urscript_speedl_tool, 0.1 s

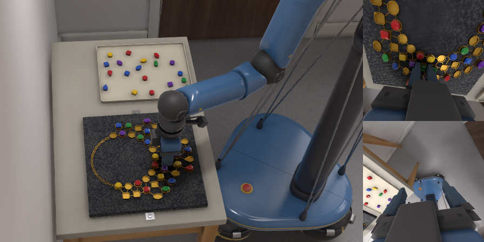R 83 1245 1546, 0 100 0, 44 0 90, 94. L 79 1355 934, 0 100 0, -14 0 99, 19. Base. Camera 1387, 7 79 62, 100 -9 0

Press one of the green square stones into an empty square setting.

speedl(in_tool([0.000, 0.000, 0.000, 0.00, 0.00, 0.00]), a=5) # right
rq_move(0) # right
speedl(in_tool([0.005, -0.003, -0.010, 0.00, 0.00, 0.00]), a=5) # left
rq_move(177) # left
set_base([0.000, 0.000, 0.00])
